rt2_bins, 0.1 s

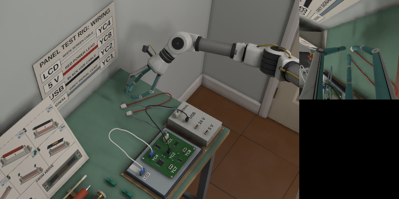R 767 -224 70, 47 54 -70, -45 -53 -72, 25, tips 0 -19 199, 16 9 199, -17 9 199. Base. Camera 172 761 1437, 29 -56 -78, -89 -46 0

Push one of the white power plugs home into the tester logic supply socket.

0 127 132 125 128 128 128 217 128 128 128 128 128 128 128 128 128 128 128 128
